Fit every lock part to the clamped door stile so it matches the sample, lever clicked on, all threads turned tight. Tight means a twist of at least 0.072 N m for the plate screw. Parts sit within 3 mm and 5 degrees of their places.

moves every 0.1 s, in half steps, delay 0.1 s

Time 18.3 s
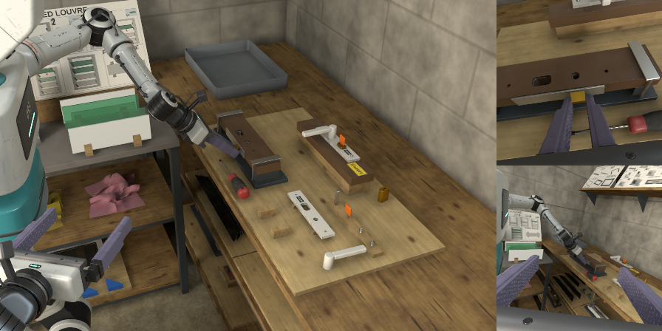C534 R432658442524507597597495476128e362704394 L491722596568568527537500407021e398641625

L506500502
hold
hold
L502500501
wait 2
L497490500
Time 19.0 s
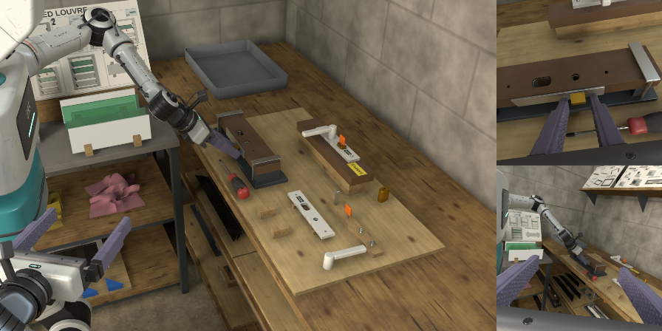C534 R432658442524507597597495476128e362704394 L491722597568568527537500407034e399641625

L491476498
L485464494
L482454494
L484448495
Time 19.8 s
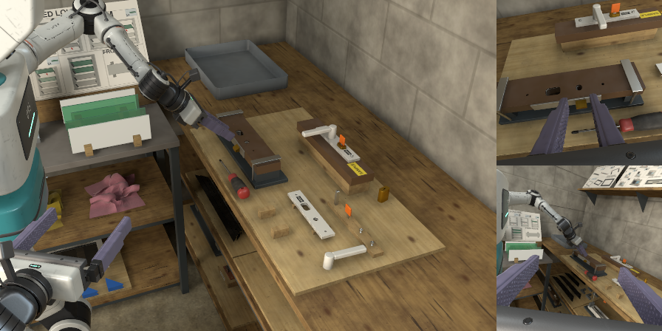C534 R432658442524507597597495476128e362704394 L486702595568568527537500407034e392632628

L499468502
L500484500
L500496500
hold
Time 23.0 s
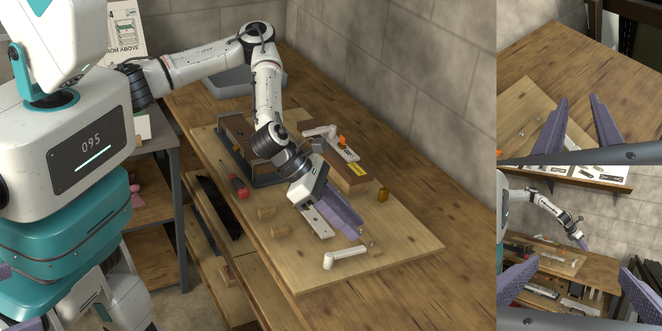C534 R417658397581507558558495419128e333704406 L558698477569568476467500405034e508629564

R502500501 B503500506
L499498502 B507500518
L503502500500498500500 B513500529
L504504501 B518501540
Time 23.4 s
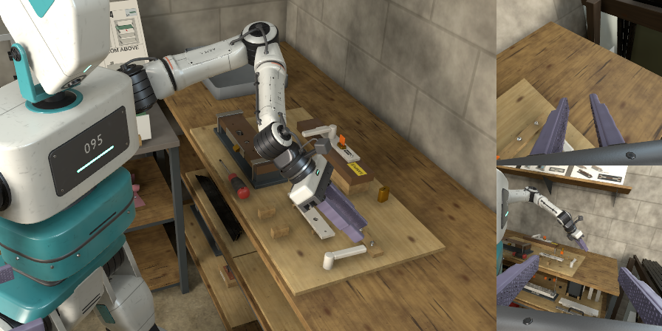C534 R425658396579507561562495421128e341704401 L561698483570568480472500404034e507629568

L502502501 B523501550
R503500502 B527501559
L500500503 B530502565
B532502570
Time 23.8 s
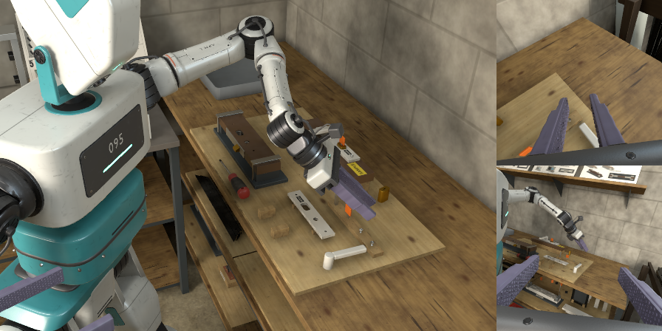C534 R453658398566507574575495434128e369704388 L571698508573568493490500401034e502629583

B533502574
B533503575
B533503574
B532502571
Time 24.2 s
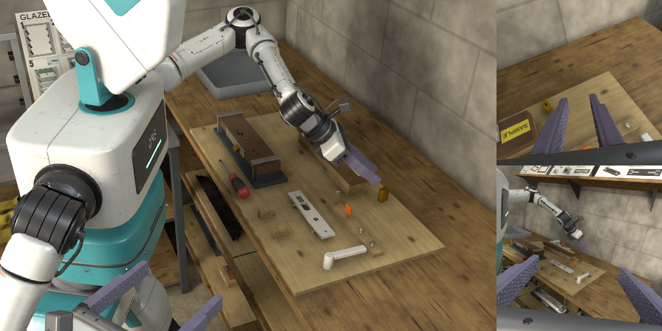C534 R487658409547507588588495453128e408704379 L577698543572568510513500401034e493629599

R500500500500500500500 B530502566
B526501559
L500500500 B522501551
B518501541
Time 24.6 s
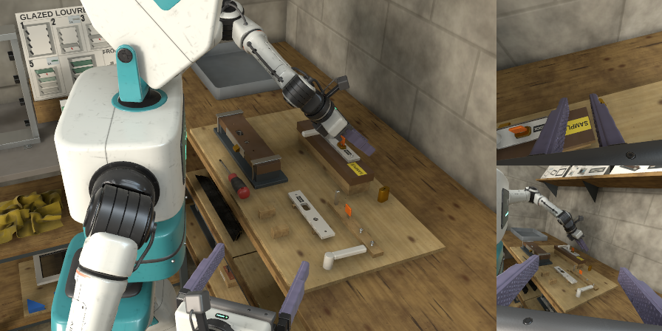C534 R512658422530507595595495471128e440703378 L576698571569568523531500405034e482629611

L500500497 B514501530
R498500499 B509500519
R497500498
L500498497
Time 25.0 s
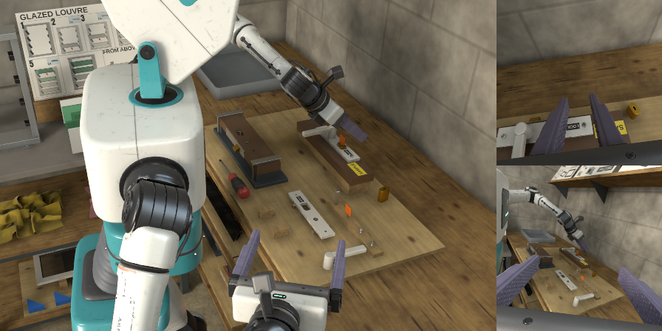C534 R521658428524507597597495477128e451704380 L574698581568568527537500407034e479629614

hold
R500500500
hold
hold
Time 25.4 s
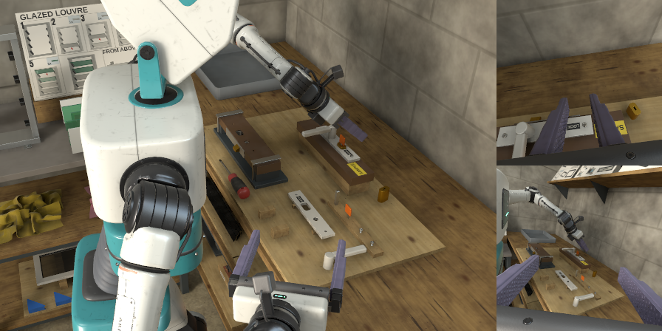C534 R520658428524507597597495476128e451704380 L574698580568568527537500407034e479629614

L503504480500498500500
L507510458501494498500
L511518433502486497500
L511522416502480497500
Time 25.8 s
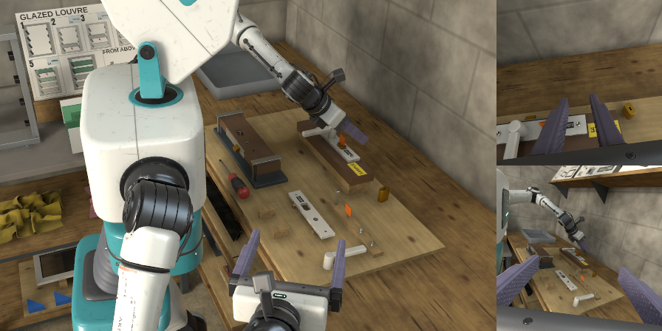C534 R520658428524507597597495476128e451704380 L576700571567567532542500409034e489630607

L510526410504476495500
L510532410502474494500
L512540421502476494500e573530394
L514546438504480495500
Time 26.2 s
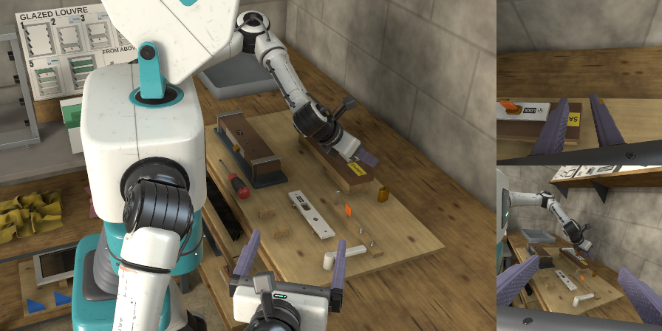C534 R520658428524507597597495476128e451704380 L579707552562564545559500419034e508635585

L515544464
L512536487500498500500
L508520499498500499500
hold
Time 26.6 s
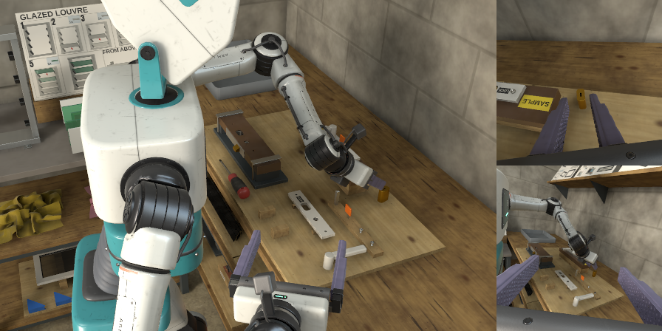C534 R520658428524507597597495476128e451704380 L581715547560563549563500422034e513641576

L500500500
hold
hold
hold
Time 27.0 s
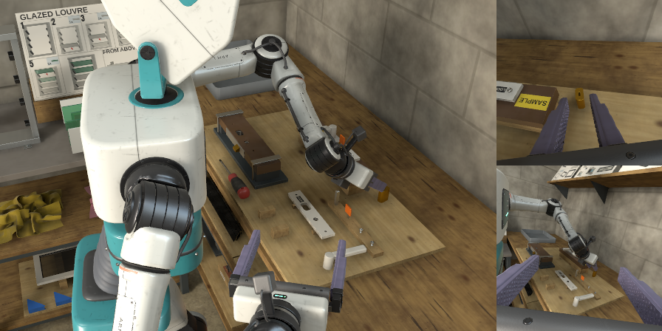C534 R520658428524507597597495476128e451704380 L581715547561563549563500422034e512641577

hold
L500498500
hold
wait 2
L508508506
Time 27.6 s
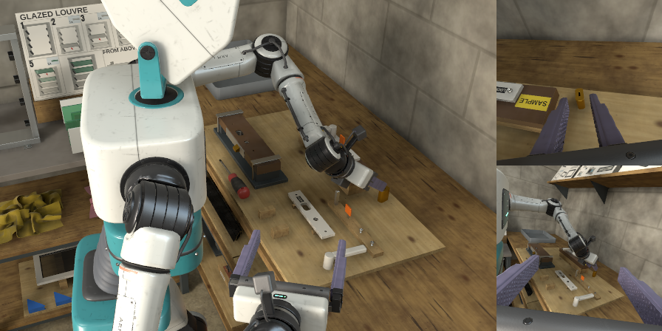C534 R520658428524507597597495476128e451704380 L581715547561563549563500422034e512641577

L516518512500502500500
L521526519500504500500
L526526522500504500500
L525526519
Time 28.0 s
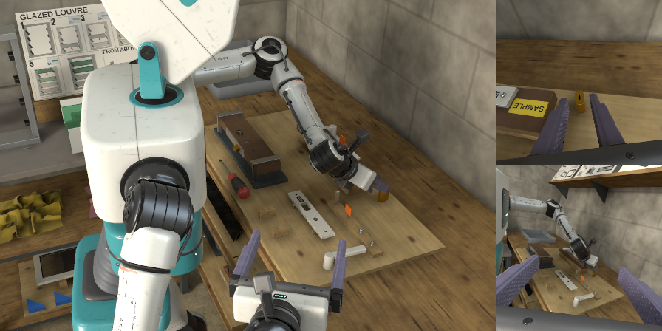C534 R520658428524507597597495476128e451704380 L586719551561563548561500421034e512644578

L522524517
L518518513
L511512508
L508506503
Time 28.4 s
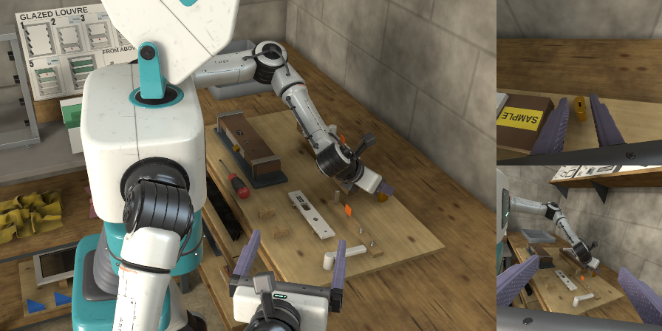C534 R520658428524507597597495476128e451704380 L590724554562563548561500421034e512646578

L504504501
hold
hold
L500500500500500500466
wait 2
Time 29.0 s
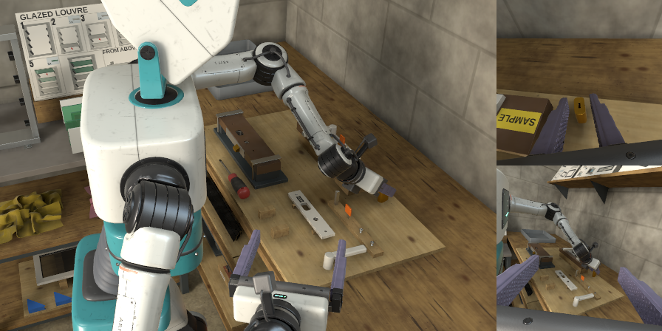C534 R520658428524507597597495476128e451704380 L590724554562563547561500421034e512647578

hold
hold
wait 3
L500492500
L500482500
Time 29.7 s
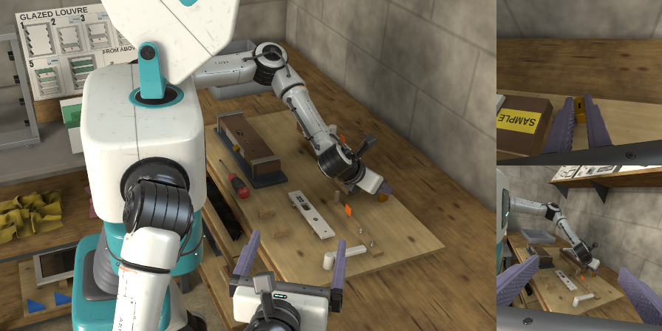C534 R520658428524507597597495476128e451704380 L590724554562563547561500421017e512646578

L500470500
L500462500
L500454500
L500446503e494462508
